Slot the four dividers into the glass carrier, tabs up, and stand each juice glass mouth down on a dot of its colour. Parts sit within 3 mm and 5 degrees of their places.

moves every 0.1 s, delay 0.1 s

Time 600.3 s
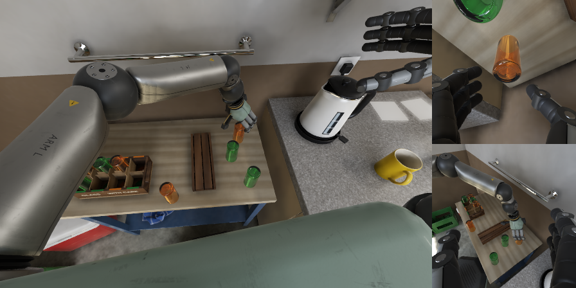C556 R567540321421544543545493589126t500425645i523574647m500574647r477574647e632526209 L527641374527593526424504565065t500542645i523460647m500459647r477460647e452552311

L498499499
L497500499
hold
hold
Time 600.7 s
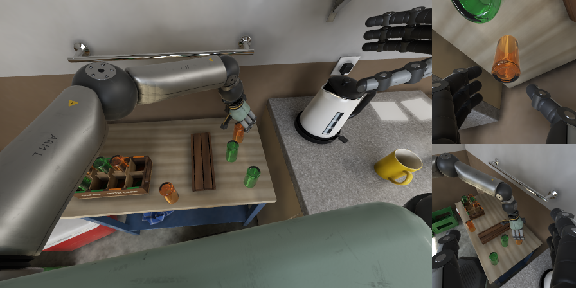C556 R567540321421544543545493589126t500425645i523574647m500574647r477574647e632526209 L527641374527593526424504565065t500542645i523460647m500459647r477460647e451552311

hold
L501508499t500497500i500503500m500503500r500503500
L501517500t500495500i500505500m500505500r500505500
L501520499t500495500m500505500
L500517499t500495500i500505500m500505500r500505500
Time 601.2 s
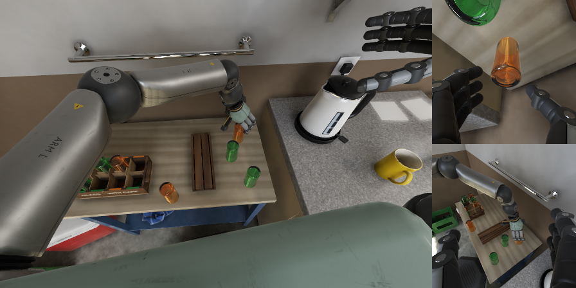C556 R567540321421544543545493589126t500425645i523574647m500574647r477574647e632526209 L527646374527593526424504565060t500540645i523463647m500462647r477463647e453556311

L499512499t500495500i500505500m500505500r500505500
L499505499t500495500i500505500m500505500r500505500
L499501499t500495500i500505500m500505500r500505500
Lt500501500i500506500m500505500r500506500
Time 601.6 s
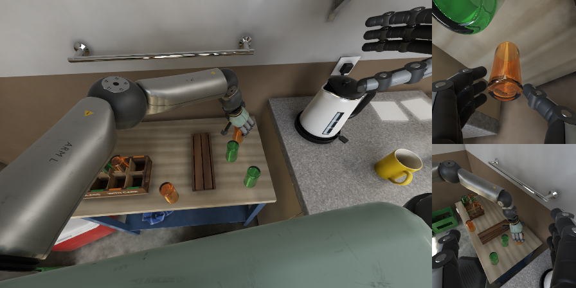C556 R567540321421544543545493589126t500425645i523574647m500574647r477574647e632526209 L527650374526593526424504565050t500535645i523468647m500468647r477468647e454559310

Lt500501500i500506500m500501500r500506500
Li500506500r500506500
Li500506500r500506500
Li500506500r500506500
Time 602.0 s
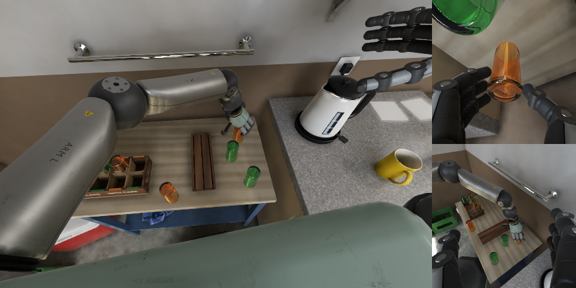C556 R567540321421544543545493589126t500425645i523574647m500574647r477574647e632526209 L527651374527593526424504565050t500536645i523475647m500469647r477475647e454559310

Li500506500r500506500
Li500501500r500506500
Lr500506500
Lr500506500
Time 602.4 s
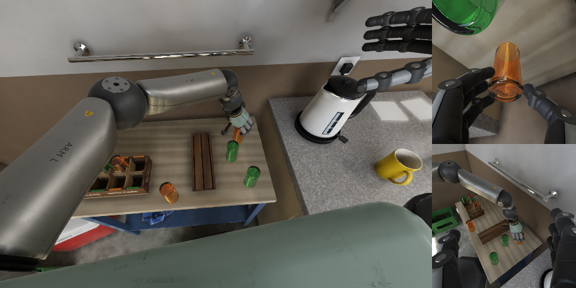C556 R567540321421544543545493589126t500425645i523574647m500574647r477574647e632526209 L527651374527593526424504565050t500536645i523478647m500469647r477482647e454559310

Li500502500r500501500
Lt500491498i500506498m500505499r500504498
Lt500482496i500510497m500509498r500507497
Lt500476494i500512496m500512498r500511496
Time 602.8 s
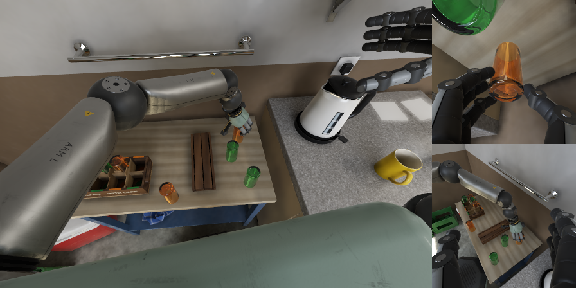C556 R567540321421544543545493589126t500425645i523574647m500574647r477574647e632526209 L527651374527593526424504565048t500535645i523479647m500470647r477484647e454559310

Lt500481495i500510497m500509498r500509497
Lt500485496r500508497
Lt500485497
hold
L496492497
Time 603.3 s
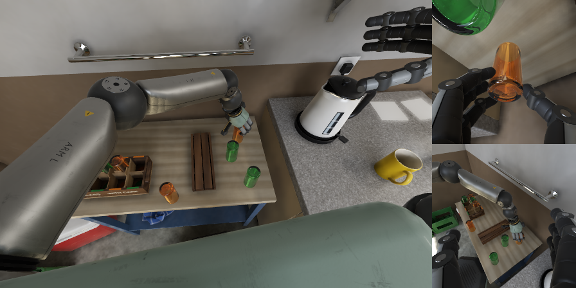C556 R567540321421544543545493589126t500425645i523574647m500574647r477574647e632526209 L527651374527593526424504565046t500534644i523479647m500471647r477485646e454559310

L488480494
L475472490t500484496
L461473484e452478502
L453476481t500481495i500511497m500510498r500509497
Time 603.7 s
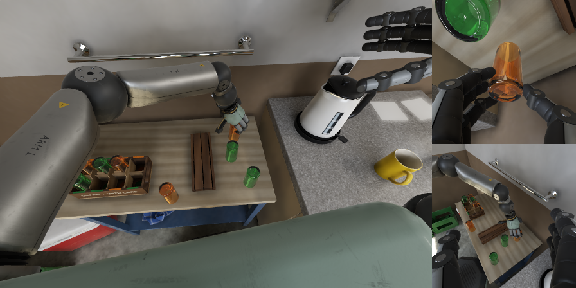C556 R566540321421544543545493589126t500425645i523574647m500574647r477574647e632526209 L518641370527593526424504565046t500534645i523479647m500471646r477485646e439552312

L450480480t500479495i500512497m500511498r500510497
L449484479t500478494i500513496m500512497r500510496
L450485479
L449487479
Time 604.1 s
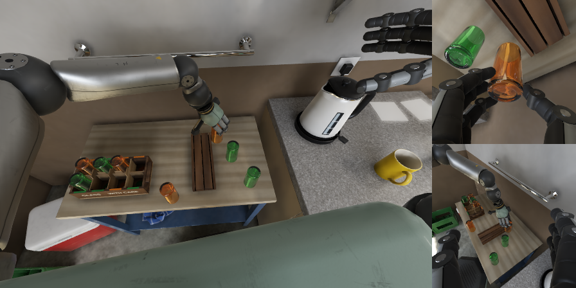C556 R567541321421544543545493589126t500425645i523574647m500574647r477574647e632526209 L497634362527593526424504565045t500534645i523479647m500471646r477485646e416547308

L448487479e451490480
L448489479e451490476
L448490479e454491473
L448491479e456493470
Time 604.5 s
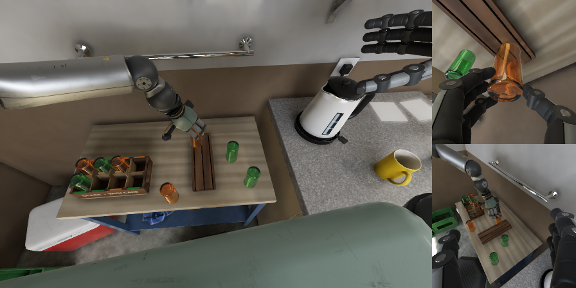C556 R567541321421544543545493589126t500425645i523574647m500574647r477574647e632526209 L474630353527593527424504565045t500534645i523479647m500471646r477485646e394543297

L449491479e458493467
L449491479
L448492478
L447493478
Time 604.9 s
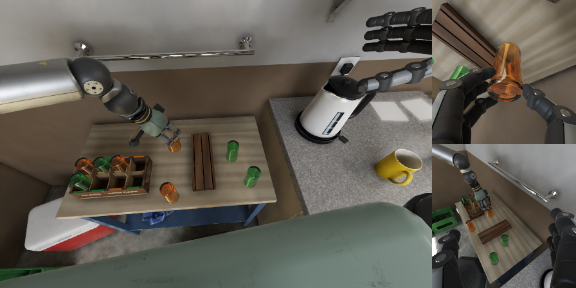C556 R567540321421544543545493589126t500425645i523574647m500574647r477574647e632526209 L453626344527593526424503565045t500534645i523479647m500471646r477485646e377541281

L447495478499500499500
L447497479e472499456
L448498479
L456501482
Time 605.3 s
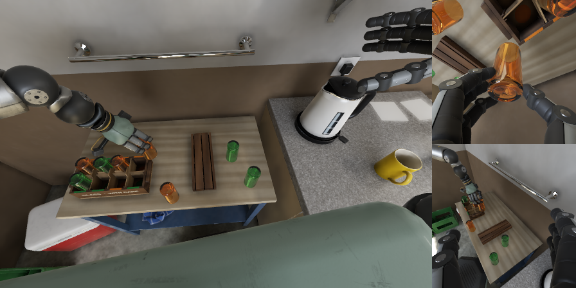C556 R567540321421544543545493589126t500425645i523574647m500574647r477574647e633526209 L430625335528593526424505565045t500534645i523479647m500471646r477485646e364541262

L467506485
L480507491
L492503496
L498500499
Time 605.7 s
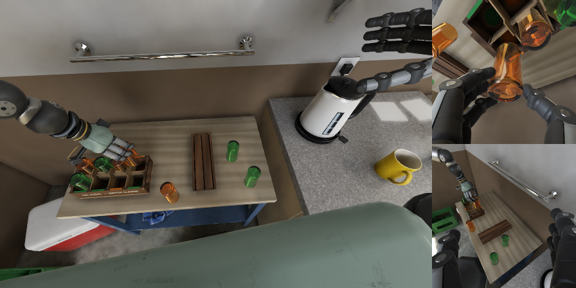C556 R567540321421544543545493589126t500425645i523574647m500574647r477574647e633526210 L420628331528593526424505565045t500534645i523479647m500471646r477485646e360543253

hold
hold
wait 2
L501498499
hold
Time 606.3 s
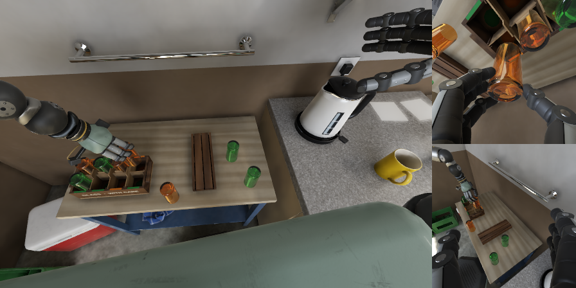C556 R567540321421544543545493589126t500425645i523574647m500574647r477574647e633526210 L420628331527593526424505565045t500534645i523479647m500471646r477485646e360543253

L501499499
hold
L500499499
L500501499
L501510499
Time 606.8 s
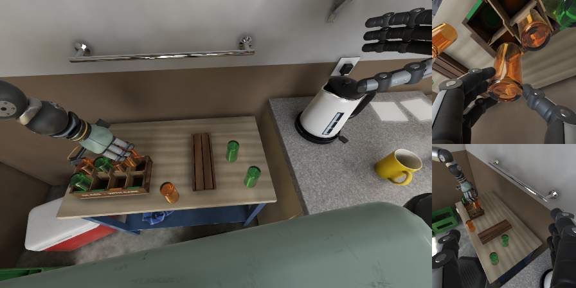C556 R567540321421544543545493589126t500425645i523574647m500574647r477574647e633526209 L420628331527593526424504565045t500534645i523479647m500471646r477485646e360544253

L502521499499500500500r500509497
L501529499
L500532499
L500530498
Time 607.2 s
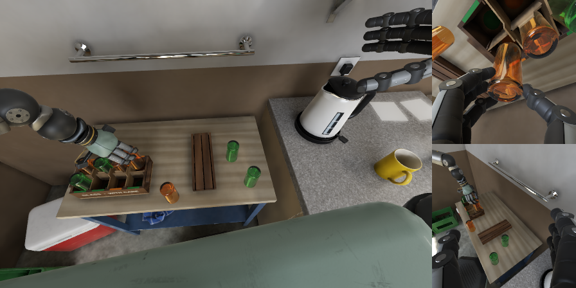C556 R567540321421544543545493589126t500425645i523574647m500574647r477574647e633526210 L421636332527593525424505565045t500534645i523479647m500471646r477485646e361547256

L500526498e502509505
L500518498e502505506
L500511499
L500505499
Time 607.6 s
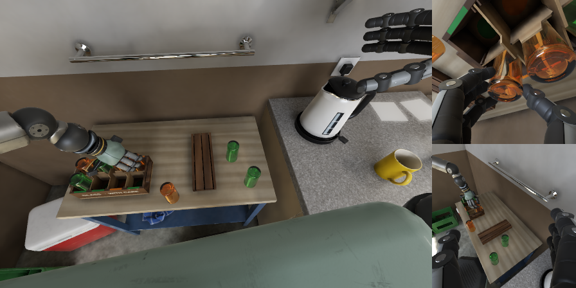C556 R567541321421544543545493589126t500425645i523574647m500574647r477574647e633526209 L421648331527593525424505565045t500534644i523479647m500471646r477485646e362551258

hold
hold
Lt500489498i500507498m500506499r500505499
L500499499t500501500i500501500m500501500r500501500
Li500499500m500499500r500499500
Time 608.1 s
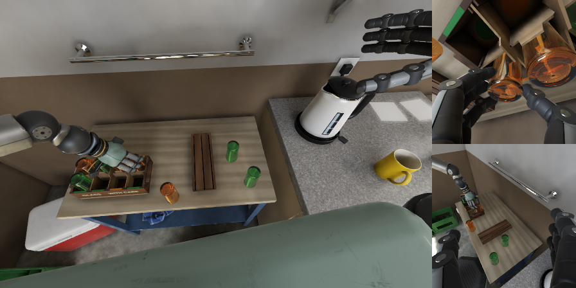C556 R567541321421544543545493589126t500425645i523574647m500574647r477574647e633526209 L421649331527593525424505565047t500535645i523479647m500470647r477485647e362552258

hold
Lt500499500i500499500m500499500r500498500
Lt500501500i500498500m500498500
Lt500504500i500494500m500495500r500494500
Lt500509500i500486499m500492500r500486499
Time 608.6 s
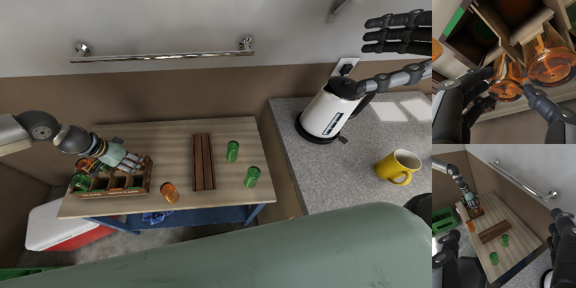C556 R567541321421544543545493589126t500425645i523574647m500574647r477574647e633526209 L421649331527593525424505565052t500537645i523476647m500468647r477482647e362552258

Lt500512500i500482499m500490500r500480499
L500493499t500508500i500487499m500493500r500482500
L500480500t500503500i500493500m500497500r500488500
L509473502t500499500
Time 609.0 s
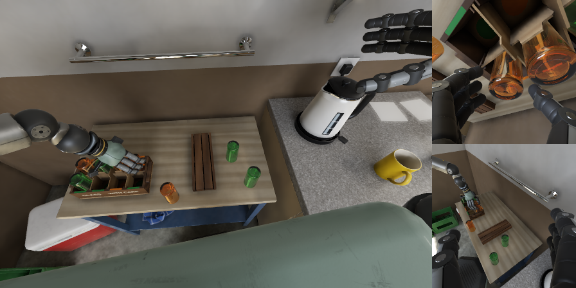C556 R567541321421544543545493589126t500425645i523574647m500574647r477574647e633526209 L421646331527593525424505565069t500546645i523461646m500459647r477463646e362550257

L528474505t500498500m500501500
L545481507t500497500e516490532
L552488509t500496500
L554492509
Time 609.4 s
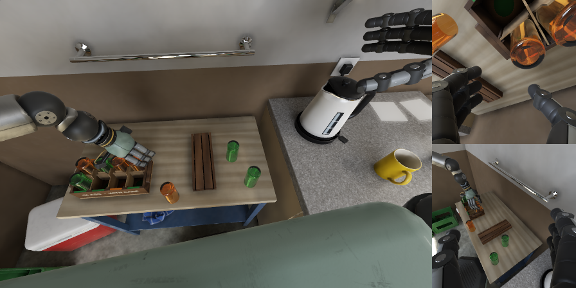C556 R567540322421544543545493589126t500425645i523574647m500574647r477574647e633526210 L437637335527593525424505565066t500544645i523460647m500460647r477460646e367546268

L555493508
L553495507500501501500
L554496507e538496542
L554497508500500500500e539496538
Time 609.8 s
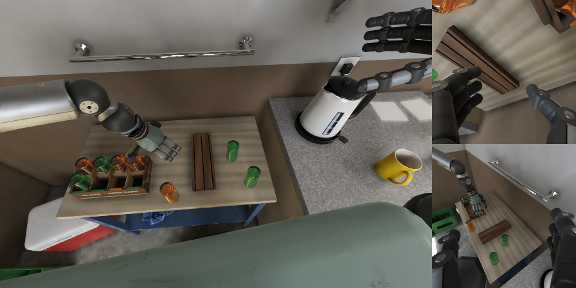C556 R567540321421544543545493589126t500425645i523574647m500574647r477574647e633526209 L461635338526593524424505565064t500542645i523460647m500460647r477460646e381545286

L554498509e541499535
L553499509e543503532
L554500508500500500500e549502531
L554501508e550501527
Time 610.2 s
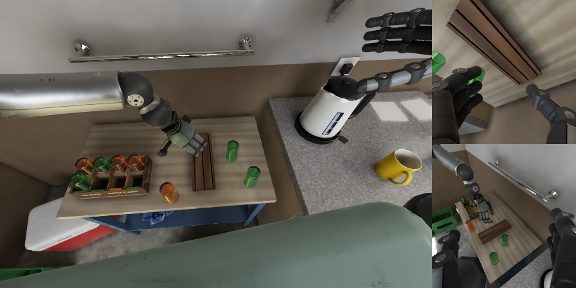C556 R567541321421544543545493589126t500425645i523574647m500574647r477574647e632526209 L485635343526594524424505565064t500542645i523460647m500460647r477460646e400545301

L553501508
L553502508501500500500
L553505507
L547508506
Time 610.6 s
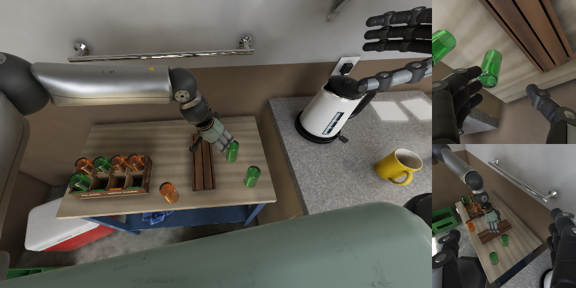C556 R567540321421544543545493589126t500425645i523574647m500574647r477574647e632526209 L508636346526594524424504565064t500542645i523460647m500460647r477460646e421547309

L535510505500500500500
L521510502
L508505500
hold
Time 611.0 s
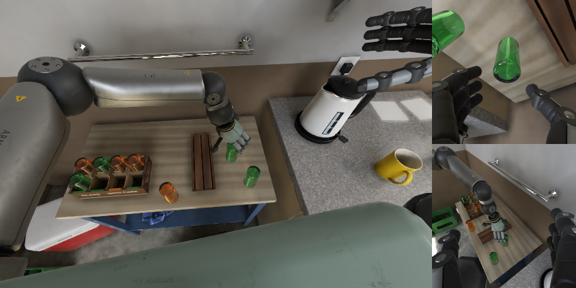C556 R567540321421544543545493589126t500425645i523574647m500574647r477574647e632526209 L518640348525594523424504565064t500542645i523460647m500460647r477460646e432550311

hold
hold
hold
L499510501501500500500t500499500i500501500m500501500r500501500
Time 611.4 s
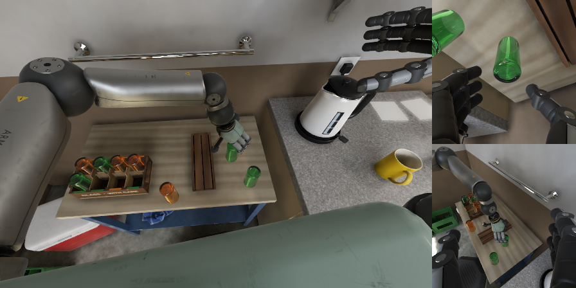C556 R567540321421544543545493589126t500425645i523574647m500574647r477574647e632526209 L518640348526594524424505565064t500542645i523460647m500460647r477460646e432550311

L499520502t500495500i500505500m500505500r500505500
L499522500e505511500
L499518500t500495500i500505500m500505500r500505500
L499512499t500495500i500505500m500505500r500505500
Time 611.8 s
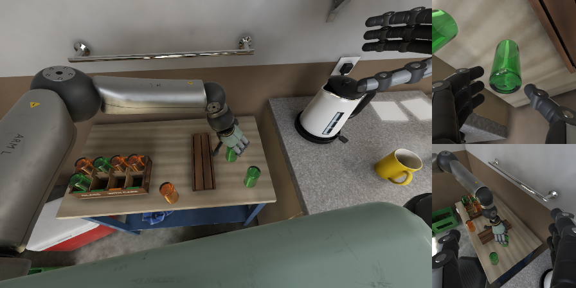C556 R567540321421544543545493589126t500425645i523574647m500574647r477574647e632526209 L518649349526594524424504565056t500538645i523464647m500464647r477465646e434555311

L499506499t500495500i500505500m500505500r500505500
Lt500495500i500505500m500505500r500505500
Lt500495500i500505500m500505500r500505500
Lt500501500i500505500m500501500r500505500
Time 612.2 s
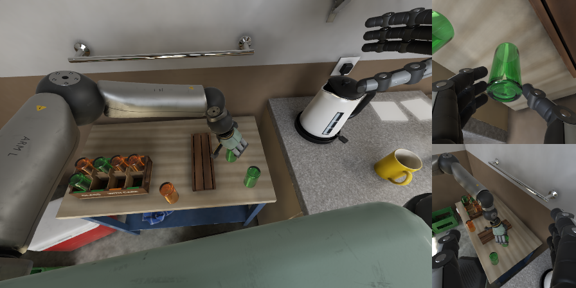C556 R567540321421544543545493589126t500425645i523574647m500574647r477574647e632526209 L518651349526594524424504565048t500534645i523469647m500468647r477470646e434556311

Lt500501500i500505500r500505500
Li500505500r500504501
Li500505500r500504501
Li500505500r500505500
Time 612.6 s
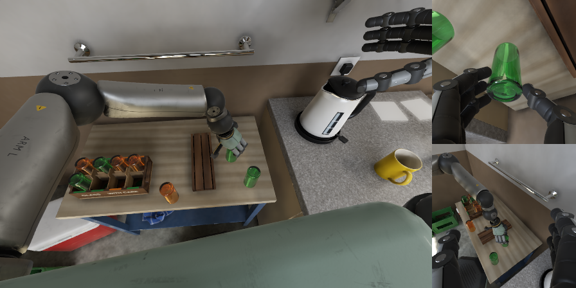C556 R567540321421544543545493589126t500425645i523574647m500574647r477574647e632526209 L518651349526594524424504565050t500535645i523475647m500468647r477475647e434556311

Li500505500r500506500
Li500501500r500506500
Lr500506500
Lr500506500
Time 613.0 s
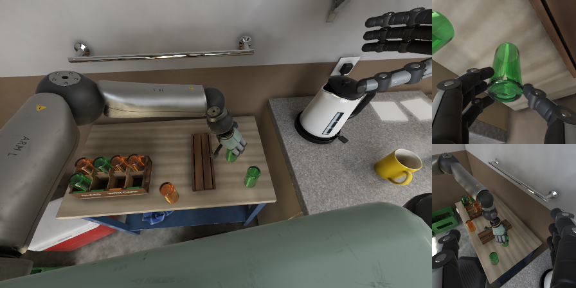C556 R567540321421544543545493589126t500425645i523574647m500574647r477574647e632526209 L518651349526594524424504565050t500536645i523477647m500468647r477481647e434556311

Li500502500r500501500
Lt500491498i500506498m500505499r500504498
Lt500482496i500510497m500509498r500508497
Lt500476493i500512496m500512497r500511495
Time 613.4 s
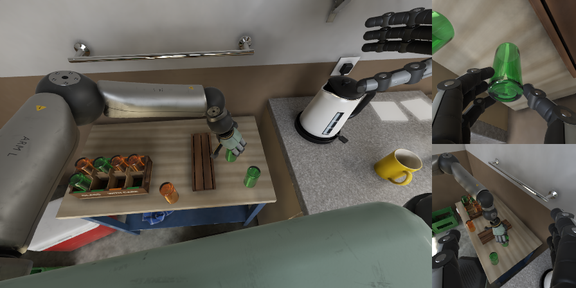C556 R567540321421544543545493589126t500425645i523574647m500574647r477574647e632526209 L518651349526594524424504565047t500534645i523478647m500470646r477483647e434556311

Lt500481495i500510497m500510498r500509497
L499497498t500485497i500509498m500509499r500508498
L495486497
L488473496
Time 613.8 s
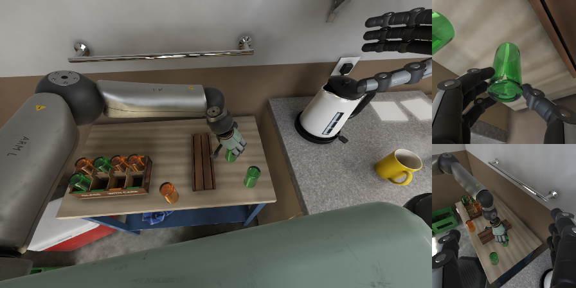C556 R567540321421544543545493589126t500425645i523574647m500574647r477574647e632526209 L517649349526594524424504565046t500533645i523478647m500470647r477484647e432555311

L475466493t500484496m500510498r500508497
L462468489
L455471487t500481495i500510496m500510497r500509496e456479489
L452476486t500479494i500512496m500512497r500510496e456481486
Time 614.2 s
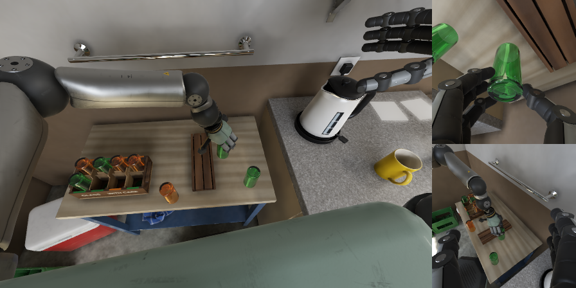C556 R567540321421544543545493589126t500425645i523574647m500574647r477574647e632526209 L503636345526593525424504565045t500533645i523479647m500470647r477484647e417546308

L452479486t500478494e457486483
L451481485e456487479
L451484485
L449485485
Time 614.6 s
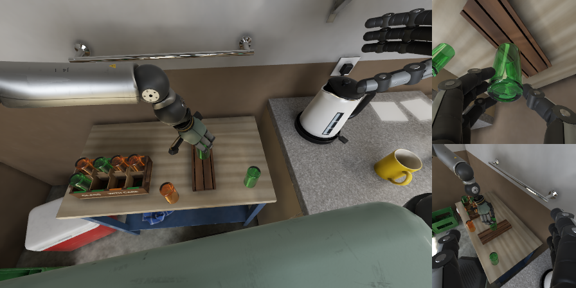C556 R567541321421544543545493589126t500425645i523574647m500574647r477574647e632526209 L482628339526593525424504565045t500533645i523479647m500470647r477484646e397541298

L450485485
L450486485
L449487485e462493462
L449489485e464494459
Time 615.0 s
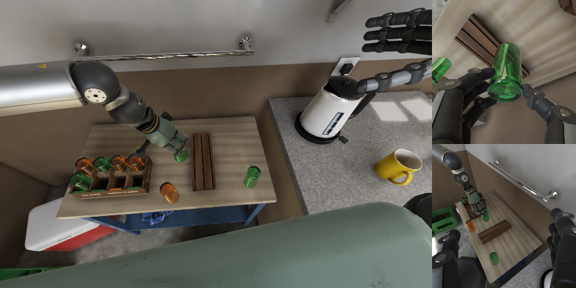C556 R567541321421544543545493589126t500425645i523574647m500574647r477574647e633526209 L461622333526593525424504565045t500533645i523479647m500470647r477484646e378539283

L449490485
L449491485
L448490485
L449491485
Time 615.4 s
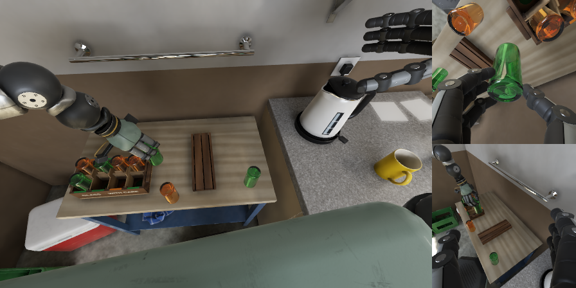C556 R567541321421544543545493589126t500425645i523574647m500574647r477574647e633526209 L439618327526593525424504565045t500533645i523479647m500470647r477484646e365539263

L449493485
L449494485e485505455
L448495485e489505457
L449496485e492507460
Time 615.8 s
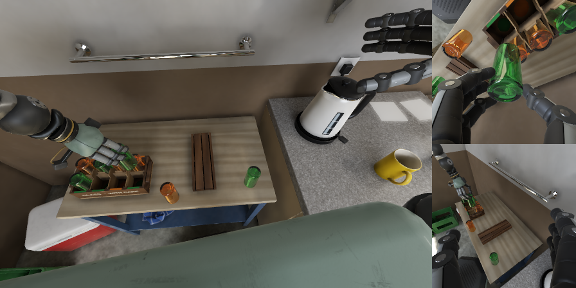C556 R567541321421544543545493589126t500425645i523574647m500574647r477574647e633526210 L417616321526593525424503565045t500533645i523479647m500470647r477484646e358542242

L449498485e494509462
L450501485e497510467
L453510486e498511471
L460519488e500508479
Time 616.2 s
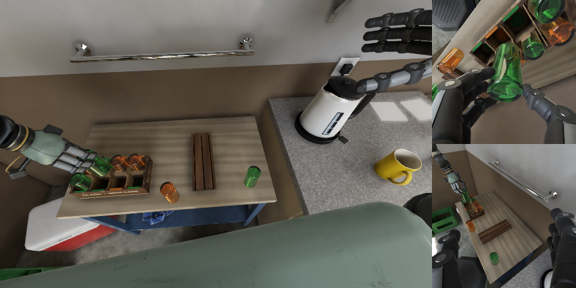C556 R567541322421544543545493589126t500425645i523574647m500574647r477574647e633526210 L395618315526593525424504565045t500533645i523479647m500470647r477484646e356546227

L477524493
L493524497
L500515499
hold
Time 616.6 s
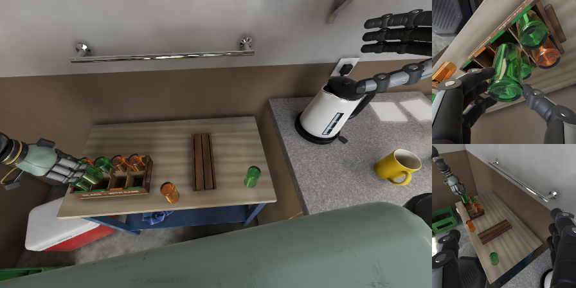C556 R567541322421544543545493589126t500425645i523574647m500574647r477574647e633526210 L389628313525594525424504565045t500533645i523479647m500470647r477484646e356548224

L501498499500500500500
hold
L501500499
L502510499499500499500
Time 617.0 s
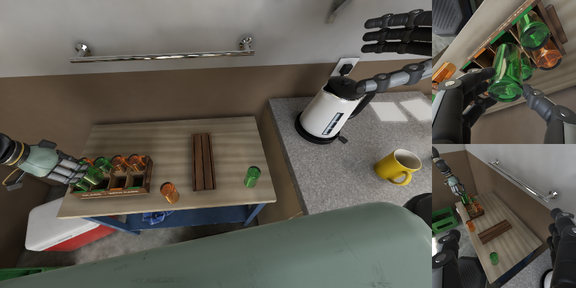C556 R567541322421544543545493589126t500425645i523574647m500574647r477574647e633526210 L389628313526594524424504565045t500533645i523479647m500470647r477484646e356548225

L502521498
L501528498499500499500
L501531498
L501530498
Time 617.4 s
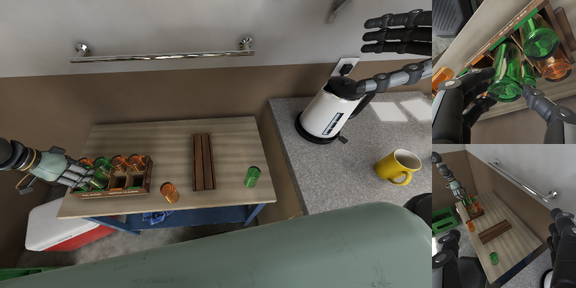C556 R567541322421544543545493589126t500425645i523574647m500574647r477574647e633526210 L390639313527594523424506565045t500533645i523479647m500470647r477484646e356550227

L500528498
L500519499
L500511499
L500505499
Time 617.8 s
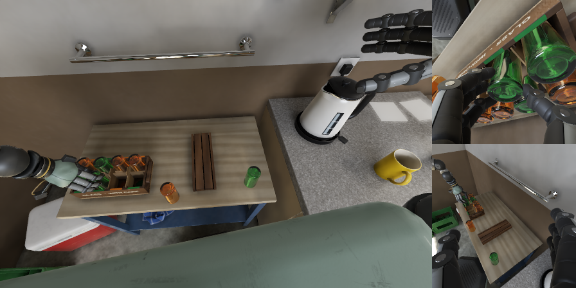C556 R567541322421544543545493589126t500425645i523574647m500574647r477574647e633526210 L390649313527594523424506565045t500533645i523479647m500470647r477484646e356552229

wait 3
L501498499t500489498i500506499m500506499r500505499
Lt500501500i500501500m500501500r500501500
L500498499i500499500m500499500r500499500
hold
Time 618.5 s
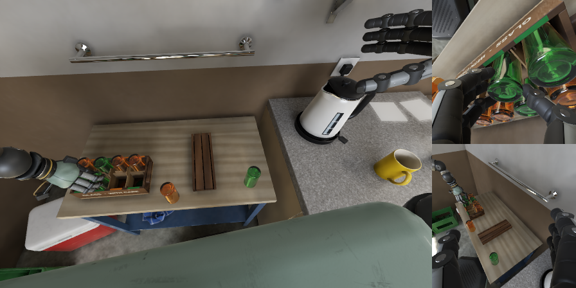C556 R567541322421544543545493589126t500425645i523574647m500574647r477574647e633526210 L390649313527594523424506565047t500535645i523478647m500470647r477484647e356552229

Lt500500499i500499500m500499500r500499500
Li500499500m500499500r500499500
Lt500504500i500495500m500495500r500494500
Lt500509500i500487499m500492499r500487499
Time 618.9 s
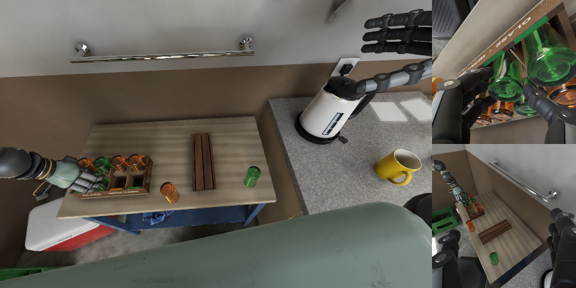C556 R567541322421544543545493589126t500425645i523574647m500574647r477574647e633526210 L390649313527593523424506565050t500536644i523477647m500468647r477482647e356552229

Lt500512501i500484500m500490500r500482500
L501494499t500508501m500494500r500482500
L501482499t500503500i500493500
L507472499t500499500m500501500
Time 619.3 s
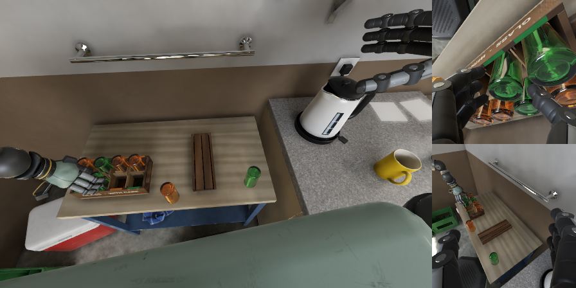C556 R567541322421544543545493589126t500425645i523574647m500574647r477574647e633526210 L390647312527594523424506565068t500546645i523462647m500460647r477464647e356551228

L521468497t500498500m500501500
L535471494499500501500t500497500
L545479492t500497500
L551488493499500501500e501492518
